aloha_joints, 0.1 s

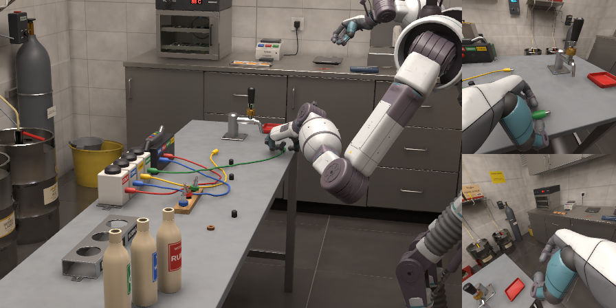R joints 114 97 -78 135 58 -63 108, 601 -424 1186, 48 43 -76, 67 -74 0, 14, tips 24 34 133, 26 82 135, 9 54 92. L joints 48 30 -48 118 10 -69 86, 653 -22 809, 15 -52 -84, -96 -28 1, 20, tips 24 -30 133, 25 -86 135, 9 -55 92. Torso joints 463. Base. Camera -393 2462 1586, 44 -85 -28, -89 -46 1
[0.832, 0.521, -0.839, 2.055, 0.168, -1.211, 1.500, 0.17, 0.024, -0.030, 0.133, 0.025, -0.086, 0.135, 0.009, -0.055, 0.092, 1.995, 1.692, -1.357, 2.362, 1.012, -1.098, 1.891, 0.12, 0.024, 0.034, 0.133, 0.026, 0.082, 0.135, 0.009, 0.054, 0.092, 0.463, 0.000, 0.000, 0.000]

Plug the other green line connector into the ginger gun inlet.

[0.822, 0.514, -0.843, 2.038, 0.152, -1.193, 1.503, 0.17, 0.024, -0.029, 0.133, 0.025, -0.086, 0.135, 0.009, -0.055, 0.092, 1.994, 1.693, -1.358, 2.362, 1.012, -1.096, 1.891, 0.12, 0.024, 0.034, 0.133, 0.026, 0.083, 0.135, 0.009, 0.054, 0.092, 0.463, 0.000, 0.000, 0.000]
